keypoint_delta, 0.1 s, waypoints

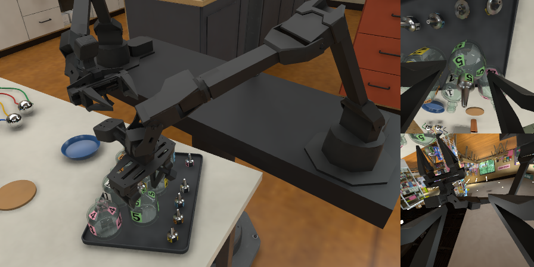R -172 357 620, 72 0 -69, 69 1 72, 66. L -119 487 464, -17 98 10, -53 -1 -85, 66. Camera 564, 0 59 81, 100 0 0

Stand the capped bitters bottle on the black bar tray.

R500500500501501500500500500 L502393499498500502499499501
